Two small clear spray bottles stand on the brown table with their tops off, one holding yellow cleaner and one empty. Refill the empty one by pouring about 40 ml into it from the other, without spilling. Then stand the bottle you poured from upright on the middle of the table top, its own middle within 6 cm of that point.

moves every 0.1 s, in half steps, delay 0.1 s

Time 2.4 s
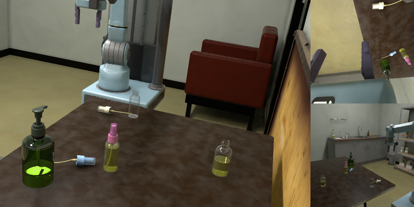C521 R453565605500600501596500471072e466506685

hold
B500504500
B500515500
B500529500
B500541500
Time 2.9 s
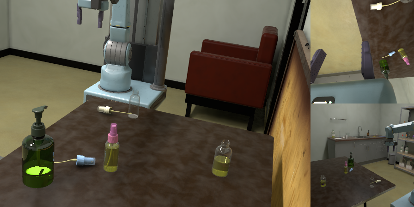C521 R456565603500600501596500471072e468506684

B500551500
B500556500
B500557501
B499554501
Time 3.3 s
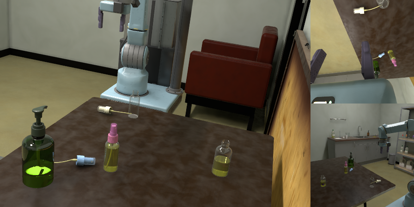C521 R478565597500600501596500471072e488506678

B499546500
B501536500
B501524500
B499511500
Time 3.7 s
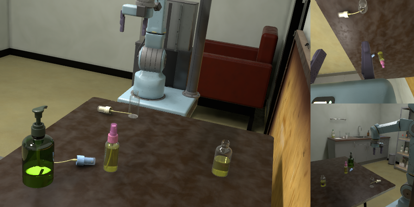C521 R497565591500600501596500471072e508506672

hold
hold
hold
hold
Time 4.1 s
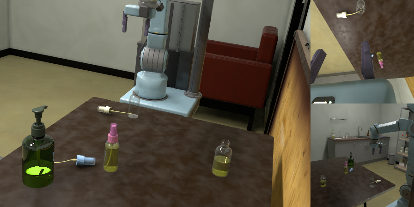C521 R498565591500600501596500471072e511506671

hold
hold
R505500493499504498500
R510502484497510497500
R519504469496520495500
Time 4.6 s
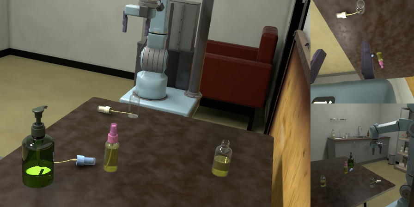C521 R498565591500600500595500470072e511506671

R527506454496530493500
R535508439495540491500
R541512427493546488500
R546516420493550485500
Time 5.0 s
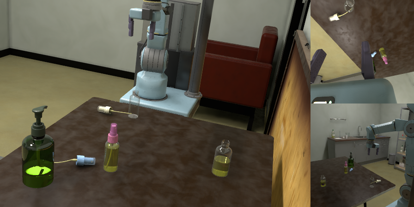C521 R504566581505600497586494450072e510506664

R546520420493550485500
R547524419494552484500
R549528418496552483500
R549534418496552483500
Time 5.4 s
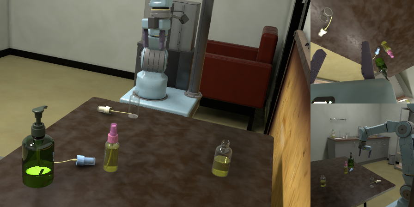C521 R514571564513599489560483422072e511509650

R547538419497550481500
R546542420498550478500
R545546419498550478500
R546548423499546480500
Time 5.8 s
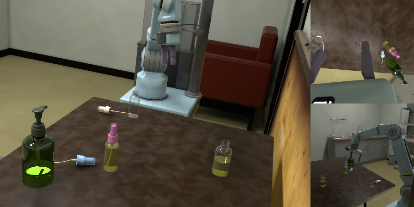C521 R525579546520596481523476406072e513514636

R542550426501544479500
R542554426502544477500
R539556428502542477500
R539556431502542477500
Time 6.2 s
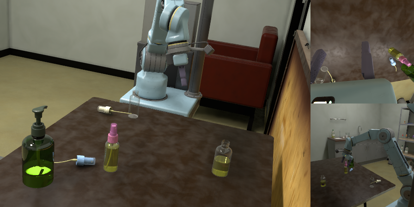C521 R534590529527593473485477404072e517521622

R539556434503540479500
R538554440503536479500
R537552444503536479500
R536544452503534479500
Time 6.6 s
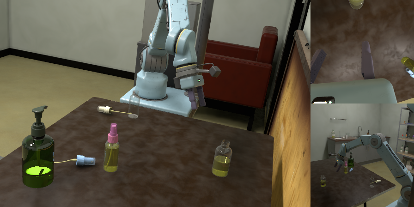C521 R543603514533589467453485413072e521531609

R535540458503530479500
R527532467503524482500
R522526476503520485500
R514518483501514492500
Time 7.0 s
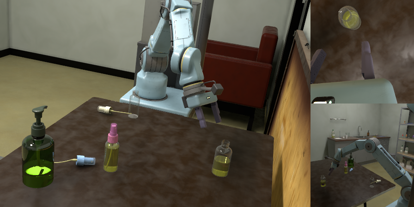C521 R551612505537584462433496426072e525539601

R508510491501508494500
R505504496500504497500
hold
R500500500
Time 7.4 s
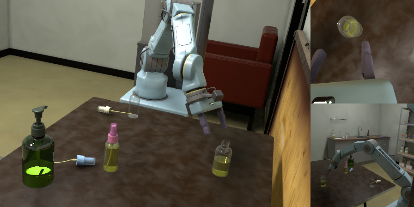C521 R553614503539583459427500431072e526541599

hold
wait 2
R503508497
R508518494
R515530487
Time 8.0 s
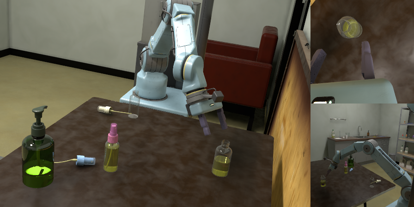C521 R553616502538583459427500431072e526542599

R520538483
R522546479
R520544481
R520540483
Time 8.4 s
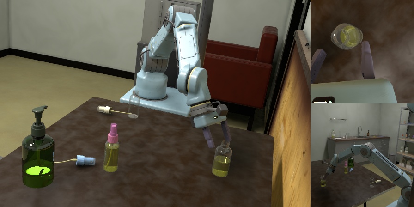C521 R558624498538583459427500431072e529548594

R517534486
R514526489
R512520493500500500488
R510512497
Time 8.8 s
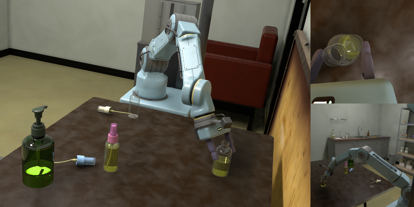C521 R561631496538583459427500431072e531555591

R504506499
hold
hold
R502500499500500500484
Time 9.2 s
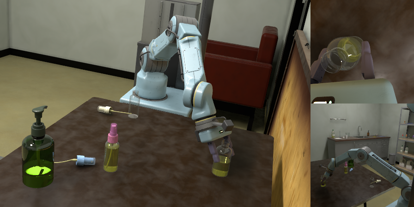C521 R562633495538583459427500431060e532556590

hold
hold
hold
hold
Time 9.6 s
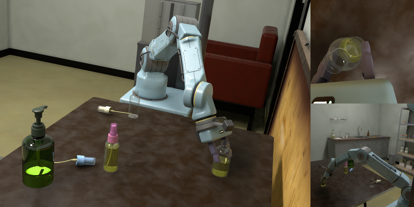C521 R562633495538583459427500431046e532556590

R498500501500500500497
hold
R500500500
hold
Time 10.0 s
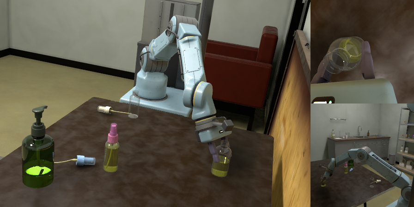C521 R562633495538583459427500431046e532556590

hold
R500494500
R500488503
R496478508
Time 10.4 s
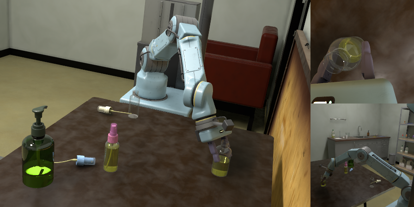C521 R562632495538583459427500431046e532556590

R492472515
R480470529504502499500
R472472544506504498500
R463478562506504498500
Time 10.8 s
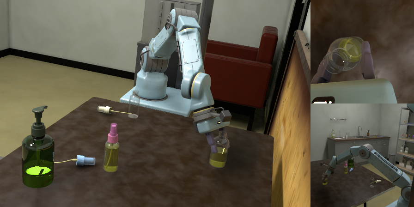C521 R559626500538584461427502432046e531550593

R456486573509504498500
R450492581512506498500
R449494586513506497500
R449496586515506496500
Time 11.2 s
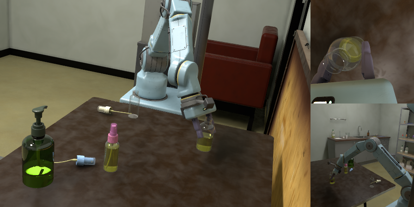C521 R549623517538585464424507435046e524537603

R448498587515506496500
R450498591516506494500
R450496591518506493500
R451496588519506492500
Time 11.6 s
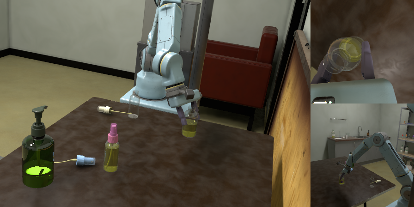C521 R538622536540587472422517440046e517527613

R449496589519506492500
R449496589519506492500
R450496591521506493500
R449496592521506493500
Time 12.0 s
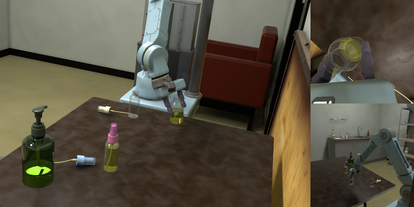C521 R527621556544588482420530447046e511520623

R451496588519506492500
R451494588519506492500
R449494589521506493500
R450494591521504493500
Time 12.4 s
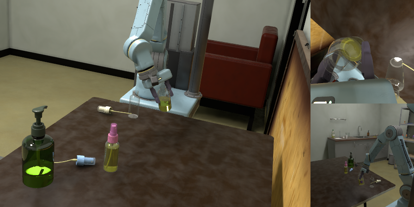C521 R517620576549587492420541456046e506515632

R449494589519506492500
R451494582519506492500
R454494577522504492500
R463496562522504492500
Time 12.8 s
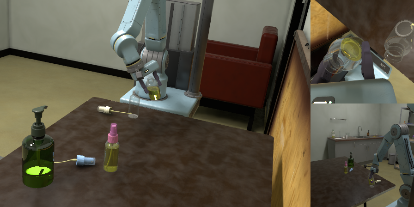C521 R506618595554584502421551466046e502512640

R470498548524504491500
R479500528524502488500
R488502510524500488500
R494504499524500488500
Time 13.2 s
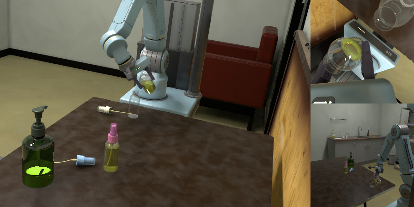C521 R501618604560578515425562477046e498513640

R498504494525500487500
R499502493525500487500
R500502490524500488500
R499500493521500491500
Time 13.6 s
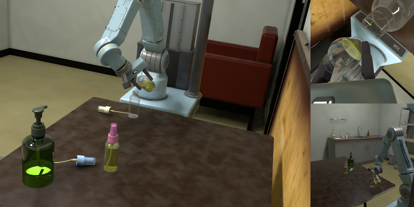C521 R501619603568568529432572490046e494518630

R498500494516500492500
R500500497511500494500e483512486
R500502497507500496500
hold
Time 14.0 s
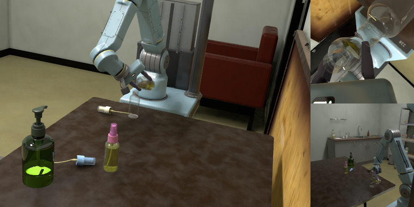C521 R500619602571561536436577498046e491522624

hold
hold
hold
hold
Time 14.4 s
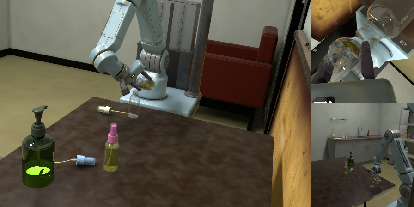C521 R500619601571560536436577499046e490522624

hold
hold
hold
hold
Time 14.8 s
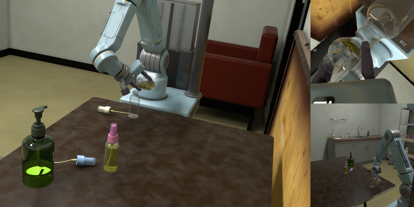C521 R500619601571560536436577499046e490522624

hold
hold
hold
hold
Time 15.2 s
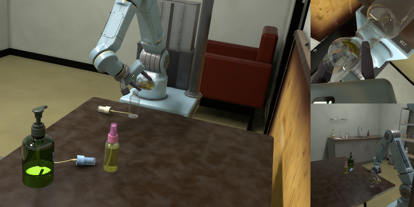C521 R500619601571560536436577499046e490522624

R498502501502500499500
R498506501503500497500
R498512504506500495500
R498514504509500495500
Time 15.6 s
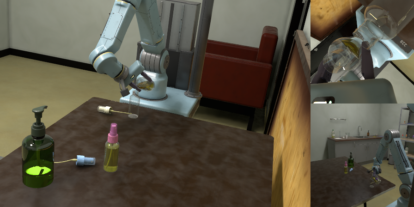C521 R500620602572559537437578500046e490523623

R498512504509500495500
R498508504507500496500
R500504503507500496500
R501502502509500495500
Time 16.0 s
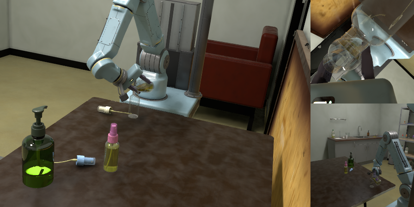C521 R500622603574554541439579505046e488526619

R501498502511500494500
R500496503512500493500
R503494503515500493500
R504494505515500493500
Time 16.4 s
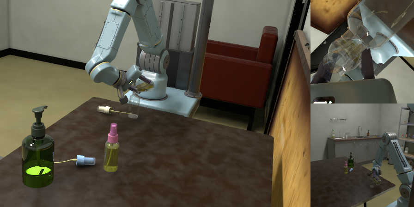C521 R500622603576546545443582512046e486528617

R504496507512500493500
R502498506511500494500
R503498503507500496500
R501498502
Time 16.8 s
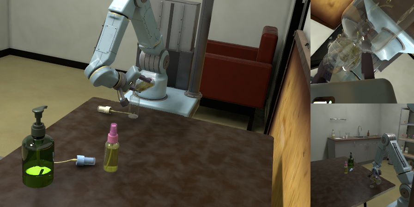C521 R501621604578539549447583519046e484531615

R500498500502500499500
R500498500
R500498500502500499500
hold
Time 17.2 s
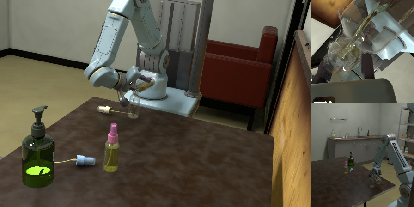C521 R501621604579537549448583520046e484531614

R500500500502500499500
hold
R500500500502500499500
hold
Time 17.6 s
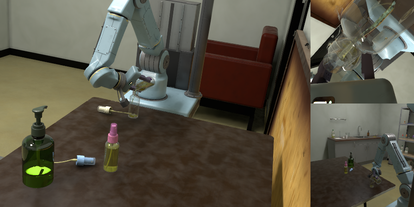C521 R501621605579536550448583521046e483531614

R500498500502500499500
R501498502503500497500
hold
hold
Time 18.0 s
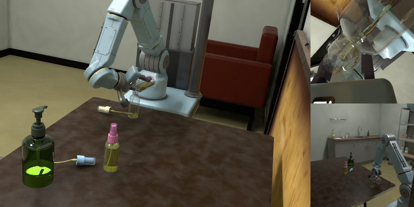C521 R501620605579535550449583523046e483532614

R500498500503500500500
hold
R500500500502498499500
hold
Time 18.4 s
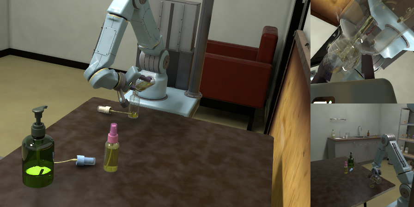C521 R501620605579534551449583524046e483532613

R500498500502500499500
hold
R500498500502500499500
hold
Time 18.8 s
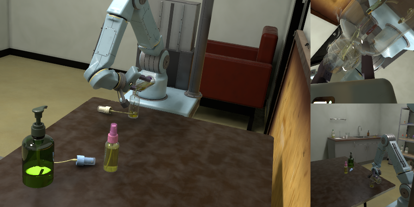C521 R501620605579533551450583524046e483532613

R500500500502500499500
hold
R500500500503500500500
R500498500504500499500
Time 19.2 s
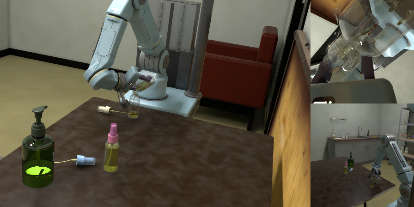C521 R501620605579532552450583525046e482533613

hold
hold
R501498502502500499500
hold
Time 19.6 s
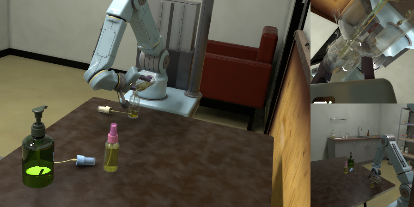C521 R501620605580530552451583527046e482533612

R500500500502500499500
R500500500
R500498500502500499500
hold
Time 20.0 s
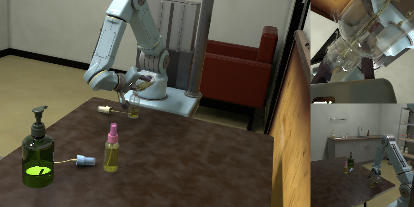C521 R501620605580529553452583527046e482533612

R500500500502500499500
R500500500
R500498500502500499500
hold
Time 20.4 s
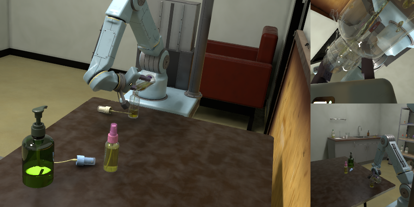C521 R501619605580528553452583528046e482534612

R500500500503500500500
R500500500504500499500
hold
R500498500502500499500
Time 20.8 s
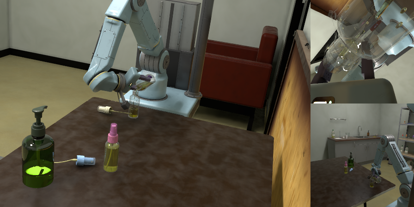C521 R501619605580526554453583530046e481534612

hold
hold
R497504497491500505500
R496510493479500509500
